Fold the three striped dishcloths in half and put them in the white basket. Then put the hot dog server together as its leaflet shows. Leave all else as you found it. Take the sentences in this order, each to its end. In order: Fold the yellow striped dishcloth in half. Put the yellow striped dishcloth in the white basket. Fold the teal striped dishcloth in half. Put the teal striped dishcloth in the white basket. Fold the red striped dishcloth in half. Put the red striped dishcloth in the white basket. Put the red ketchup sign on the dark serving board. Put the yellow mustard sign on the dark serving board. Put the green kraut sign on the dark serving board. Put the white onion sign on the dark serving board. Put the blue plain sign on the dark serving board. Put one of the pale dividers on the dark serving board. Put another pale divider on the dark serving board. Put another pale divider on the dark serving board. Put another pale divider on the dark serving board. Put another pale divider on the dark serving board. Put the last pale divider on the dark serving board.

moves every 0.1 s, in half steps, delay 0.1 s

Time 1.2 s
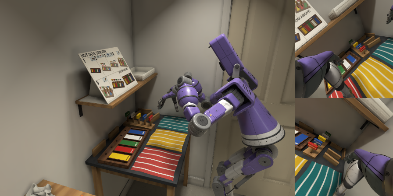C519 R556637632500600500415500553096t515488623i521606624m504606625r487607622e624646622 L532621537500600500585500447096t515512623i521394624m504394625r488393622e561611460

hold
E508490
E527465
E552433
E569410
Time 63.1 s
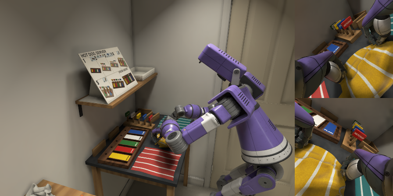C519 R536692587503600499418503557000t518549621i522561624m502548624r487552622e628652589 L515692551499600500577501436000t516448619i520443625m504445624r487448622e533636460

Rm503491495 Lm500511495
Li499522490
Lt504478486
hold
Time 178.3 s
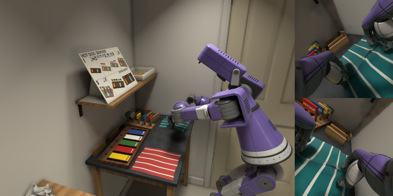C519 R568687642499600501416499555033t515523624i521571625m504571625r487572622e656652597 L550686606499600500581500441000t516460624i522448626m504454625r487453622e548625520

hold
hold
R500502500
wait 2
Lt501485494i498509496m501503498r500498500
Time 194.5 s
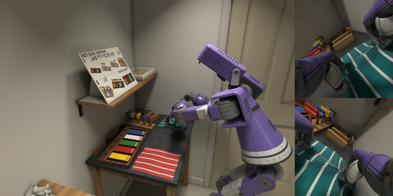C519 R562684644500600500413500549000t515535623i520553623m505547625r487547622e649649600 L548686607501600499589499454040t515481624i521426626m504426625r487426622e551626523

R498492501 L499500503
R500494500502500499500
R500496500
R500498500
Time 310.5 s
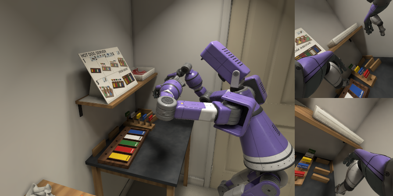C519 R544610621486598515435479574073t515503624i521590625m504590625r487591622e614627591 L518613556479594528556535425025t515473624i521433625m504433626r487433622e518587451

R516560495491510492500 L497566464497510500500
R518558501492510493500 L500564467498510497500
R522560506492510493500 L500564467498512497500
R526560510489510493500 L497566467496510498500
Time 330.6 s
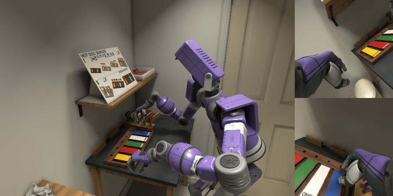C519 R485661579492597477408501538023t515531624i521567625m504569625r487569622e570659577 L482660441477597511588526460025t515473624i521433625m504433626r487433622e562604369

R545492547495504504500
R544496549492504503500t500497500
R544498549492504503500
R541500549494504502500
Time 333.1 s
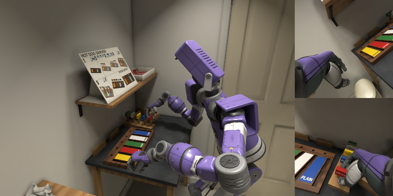C519 R504668603486594469410500543029t515525624i521568625m504568625r487569622e588661576 L482660441477597511588526460025t515473624i521433625m504433626r487433622e562604369

hold
hold
hold
R500500500498500501500
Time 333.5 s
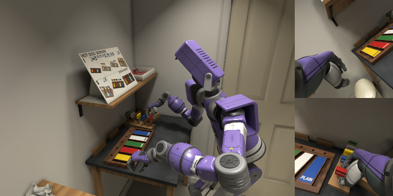C519 R504668603486594470410500543029t515525624i521568625m504568625r487569622e588661576 L482660441477597511588526460025t515473624i521433625m504433626r487433622e562604369

Rt500504500i500496500m500496500r500497500
Rt500505500i500495500m500495500r500495500
Rt500505500i500494500m500495500r500495500
Rt500505500i500494500m500495500r500495500
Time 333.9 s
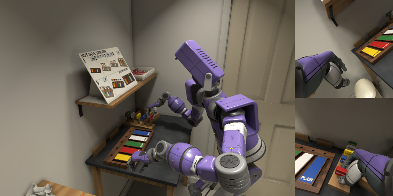C519 R504668603485594469410500543019t515530624i521564626m504564625r487565622e588661576 L482660441477597511588526460025t515473624i521433625m504433626r487433622e562604369

Rt500504500i500494500m500495500r500495500
Rt500504500i500494500m500495500r500495500
Ri500494500m500494500r500495500
Ri500498499m500499499r500493500
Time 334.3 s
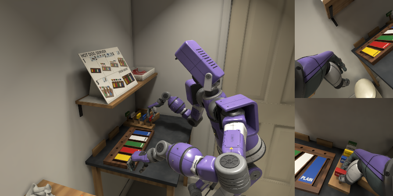C519 R503668603485594469410500543012t515532625i521558626m504558626r487559622e588661576 L482660441477597511588526460025t515473624i521433625m504433626r487433622e562604369

Rt501515495i499493497m500497498
Rt502527489i499487494m500495497r501497499
Rt503532485i499483492m500493496r501496498
Rt502530486i499482492m501492496r501495498
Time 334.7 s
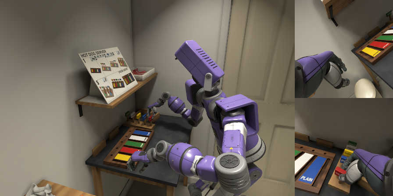C519 R503668603485594469410500543009t516534624i521558626m504558625r487556622e588661576 L482660441477597511588526460025t515473624i521433625m504433626r487433622e562604369

Rt502530487i499480492r500496498
hold
hold
hold
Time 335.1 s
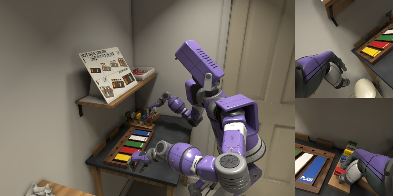C519 R503668603485594469410500543008t517534624i525557626m505557624r487556622e588661576 L482660441477597511588526460025t515473624i521433625m504433626r487433622e562604369

hold
R500496500
R500492500
R500490500
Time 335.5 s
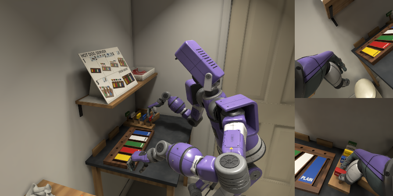C519 R504668603485594469410500543008t516534624i525556626m505557624r487556622e588661576 L482660441477597511588526460025t515473624i521433625m504433626r487433622e562604369

R500488500
R500488500
R500488500
R500488500
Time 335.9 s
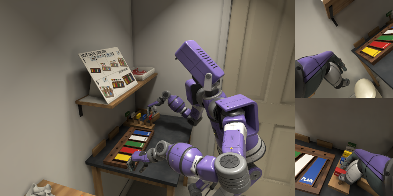C519 R504665603485594469410500543008t516534624i525556626m505557624r487556622e587660577 L482660441477597511588526460025t515473624i521433625m504433626r487433622e562604369

R500488500
R500488500
R500488500t502531486i494481491m500493497r501494498
R500490500
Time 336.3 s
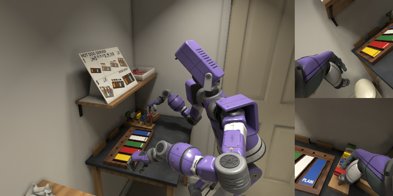C519 R503663603485594469410500543008t516534624i523557626m505557624r487556622e586659578 L482660441477597511588526460025t515473624i521433625m504433626r487433622e562604369

R500490500
R500490500i503481492
R500492500
hold
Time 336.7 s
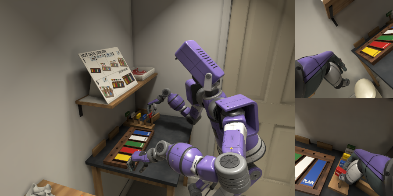C519 R504661603485594469410500543008t517534624i521558626m505556624r488554621e586659579 L482660441477597511588526460025t515473624i521433625m504433626r487433622e562604369

R500498500i498480491m500494498
hold
hold
R500500497
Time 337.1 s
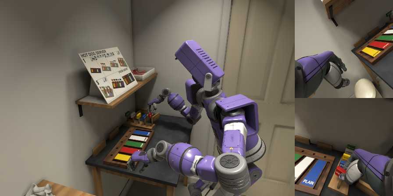C519 R504660603485594469410500543007t517535624i516558625m504556625r488552620e586659580 L482660441477597511588526460025t515473624i521433625m504433626r487433622e562604369

R496500488
R489500476
R481498461500498500500t500529486i504479491m500494497r500499500e488510487
R476498451e482510483
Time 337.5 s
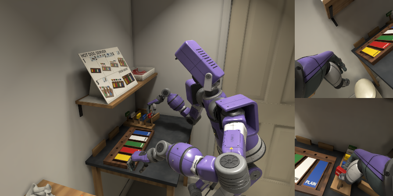C519 R501660598485594469410500543008t517535624i517559626m504556625r488552621e584660578 L482660441477597511588526460025t515473624i521433625m504433626r487433622e562604369

R473498443500496500500e482508486
R470498440
R466498438500496500500
R466498441t499529487r501496498
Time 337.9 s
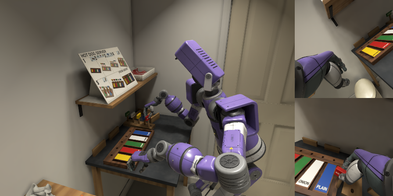C519 R495660586486594469409500541008t517535624i520558626m504557625r487554622e580661575 L482660441477597511588526460025t515473624i521433625m504433626r487433622e562604369

R465498439500496500500
R467498442
R466500441500498500500
R464500442500496500500
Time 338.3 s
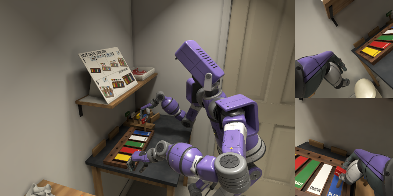C519 R487660572487594469408500539008t517535624i520558626m504557625r488554622e574662573 L482660441477597511588526460025t515473624i521433625m504433626r487433622e562604369

R464500445
R462500446498498501500
R458500447498496501500
R455500449500496500500
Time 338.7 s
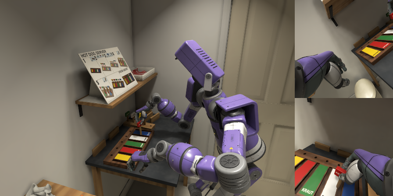C519 R480660562488594468407500537008t517535624i520558626m504557625r488554622e568662570 L482660441477597511588526460025t515473624i521433625m504433626r487433622e562604369

R453500450501496502500t498529487r500497498
R453500450
R450500450500496500500
R449500451
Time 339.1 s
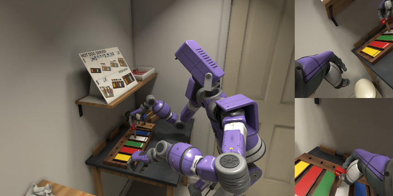C519 R470660551488594468406500534008t516535624i520558626m504557625r487555621e558662566 L482660441477597511588526460025t515473624i521433625m504433626r487433622e562604369

R450502453500498500500
R450502453
R450500453500498503500
R448500454500498503500
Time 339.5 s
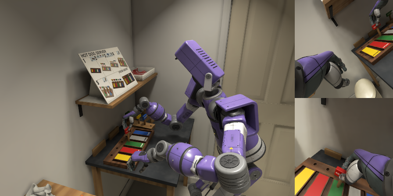C519 R457660539489594468405500532008t516535624i520558626m504557625r487555621e546659558 L482660441477597511588526460025t515473624i521433625m504433626r487433622e562604369

R449504455
R449504455500498500500
R456506461
R465506469
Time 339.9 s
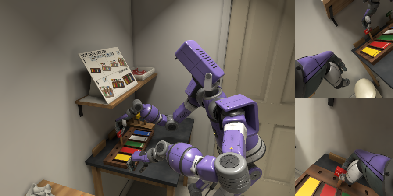C519 R446661529490594468405500531008t516535624i520558626m504557625r487555621e537655552 L482660441477597511588526460025t515473624i521433625m504433626r487433622e562604369

R473506477
R481504484
Rt498529488
hold
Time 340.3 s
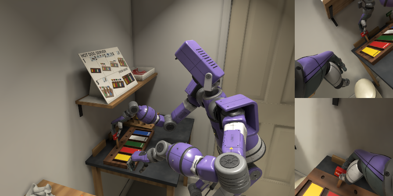C519 R442662526490594468405500531008t516534624i520558626m504557625r487555621e535654549 L482660441477597511588526460025t515473624i521433625m504433626r487433622e562604369

hold
hold
R499500498501500502500
R499502498502500503500
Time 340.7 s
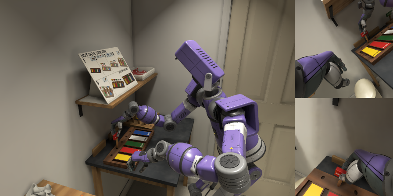C519 R442662526489594468405499531008t515534624i521557626m504557625r487555621e535654549 L482660441477597511588526460025t515473624i521433625m504433626r487433622e562604369

R499502498504500502500
R499502498505500504500
R500502497
R500502497504500502500
